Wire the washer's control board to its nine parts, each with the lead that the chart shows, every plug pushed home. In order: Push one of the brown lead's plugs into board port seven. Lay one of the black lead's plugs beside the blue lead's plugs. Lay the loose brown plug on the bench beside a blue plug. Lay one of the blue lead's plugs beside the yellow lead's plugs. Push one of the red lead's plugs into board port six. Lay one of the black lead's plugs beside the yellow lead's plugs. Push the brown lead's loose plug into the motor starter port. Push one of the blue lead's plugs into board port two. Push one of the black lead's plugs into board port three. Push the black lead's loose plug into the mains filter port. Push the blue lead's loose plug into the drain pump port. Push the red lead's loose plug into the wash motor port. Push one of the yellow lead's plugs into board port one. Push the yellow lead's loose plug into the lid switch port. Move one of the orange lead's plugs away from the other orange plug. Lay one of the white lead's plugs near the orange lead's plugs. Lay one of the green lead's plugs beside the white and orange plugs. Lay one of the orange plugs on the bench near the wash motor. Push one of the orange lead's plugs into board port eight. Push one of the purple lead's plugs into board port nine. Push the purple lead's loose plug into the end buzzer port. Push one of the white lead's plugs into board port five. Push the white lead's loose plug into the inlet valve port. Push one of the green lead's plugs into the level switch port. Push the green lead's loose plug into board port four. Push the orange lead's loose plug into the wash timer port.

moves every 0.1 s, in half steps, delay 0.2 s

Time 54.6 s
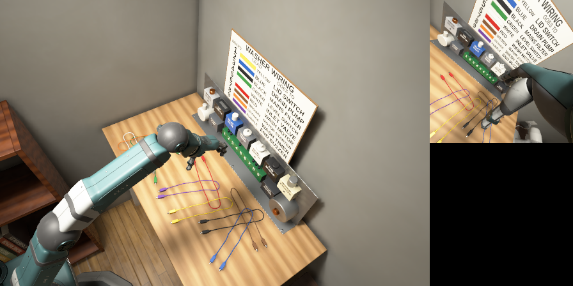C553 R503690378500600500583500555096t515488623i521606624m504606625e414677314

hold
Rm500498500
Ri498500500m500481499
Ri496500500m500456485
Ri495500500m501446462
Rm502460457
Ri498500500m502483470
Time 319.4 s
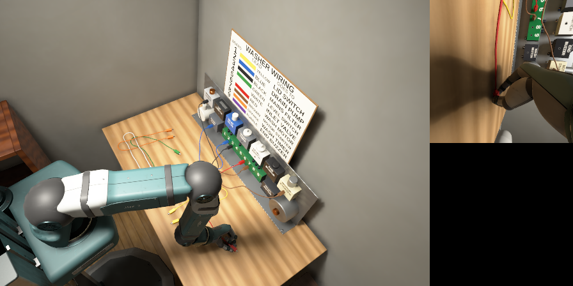C553 R534778336558569457560500580001t515534624i516556626m507544566e500651336

Rt502521493i504480492
Rt503527490i505474488m500501499
R500502500500500500500t503526489m500501498
R501488503497498501500i505473487m500500497
R502470505490492502500m500500498
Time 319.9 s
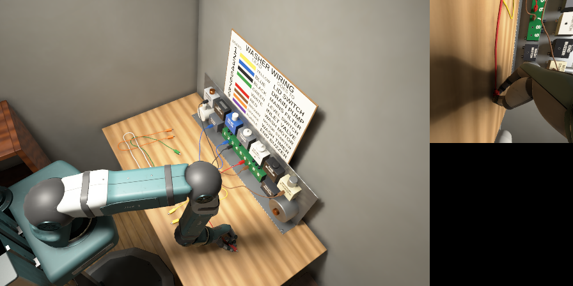C553 R534778336558569457560500580000t515536624i516556626m507545565e500651336

R502458510478482505500
R499458515465470508500
R501460521458462509500
R503462526456458510500
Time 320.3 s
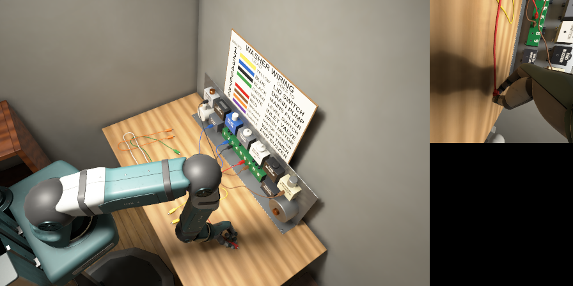C553 R534772337560566455552511585000t515536624i516556626m507545563e499645337

R504468533457456511500
R506474538458454509500
R508482548461452508500
R509488555463452507500
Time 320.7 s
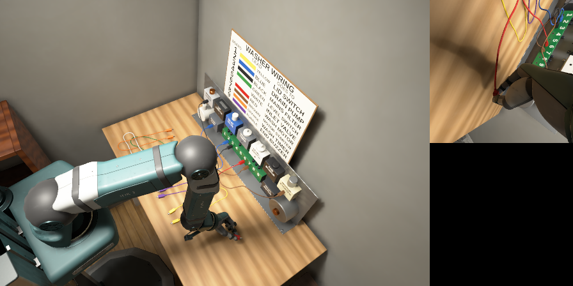C553 R535764344572554457519545587000t515536624i516556626m507545563e495631343

R510492558464450505500
R514492560464448505500
R517494563466450506500
R522494566469452505500
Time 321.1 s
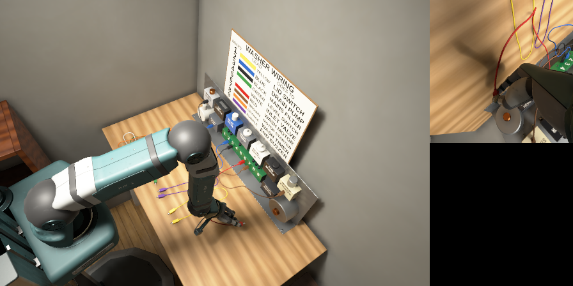C553 R537761355582548469490565576000t515536624i516556626m507545563e492628348

R534500564478462505500
R544506562486474502500
R551512557493486501500
R552514553497492501500
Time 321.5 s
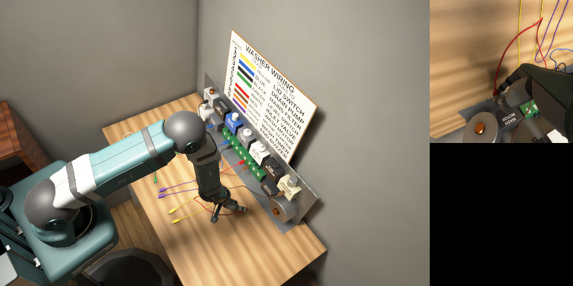C553 R545761370588547488466577553000t515536624i516556626m507545563e489628355

R549512547500496500500
R541510539
R531508528500498500500
R527504524
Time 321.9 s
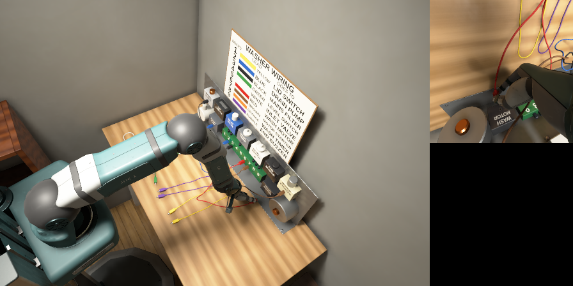C553 R555764379588547491464578551000t515536624i516556626m507545563e490633357

R522502519
R521502516
R514500509
hold
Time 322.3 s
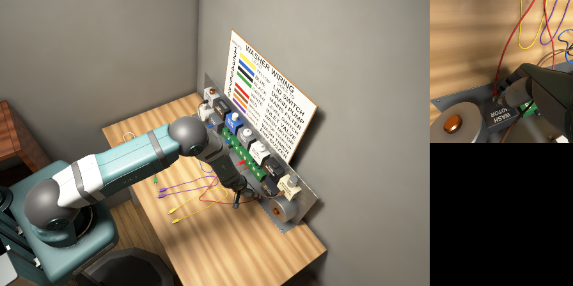C553 R561765384588547492463578551000t515536624i516556626m507545563e490637359

R500500500
hold
hold
hold
hold
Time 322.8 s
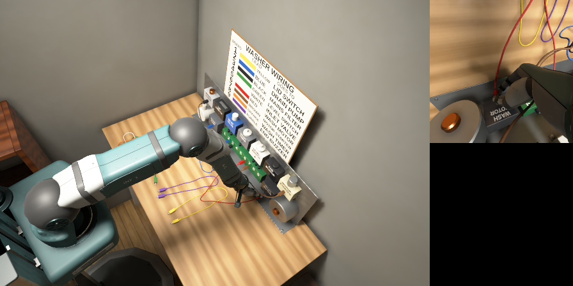C553 R561765384588547492463578551000t515536624i516556626m507545563e490638359

R502498501504502497500
R505498503506504496500
R507500503
R506500505
R506500505
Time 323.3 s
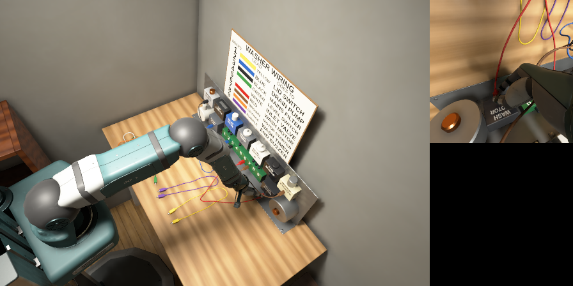C553 R562765385589546491466577554000t515536624i516556626m507545563e490638359

R507498503
R510498502
R511498505501500498500
R513498506
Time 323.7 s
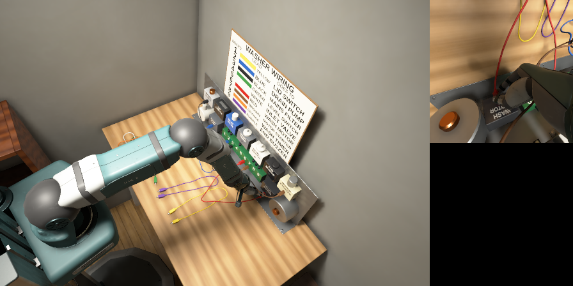C553 R563765386588546491466577553000t515536624i517556626m507545563e491639359

R514498507
R519498507
R521498508
R521496508
